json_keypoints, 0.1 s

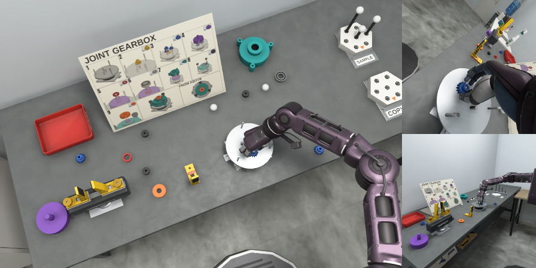R 547 -80 74, -3 -4 -100, -7 100 -4, 26, tips 12 20 105, 20 59 105, 5 59 105, -8 34 50, -19 35 45. Base. Camera 281 173 1207, 31 -9 -95, -29 -96 0
{"arm": {"points": [550.8, -75.2, 193.9, 548.3, -102.7, 74.9, 545.2, -56.8, 73.2], "thumb": [12.4, 20.3, 104.8], "index": [20.2, 58.9, 104.8], "middle": [4.9, 58.9, 105.0], "ring": [-8.1, 33.8, 49.9], "little": [-18.5, 34.9, 45.3]}, "base": [0.0, 0.0, 0.000]}

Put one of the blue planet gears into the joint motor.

{"arm": {"points": [550.3, -74.5, 199.2, 547.7, -102.2, 80.2, 544.6, -56.0, 78.5], "thumb": [12.5, 20.5, 104.8], "index": [20.2, 57.9, 104.8], "middle": [4.9, 59.9, 105.0], "ring": [-8.1, 34.2, 51.2], "little": [-17.5, 33.1, 49.0]}}
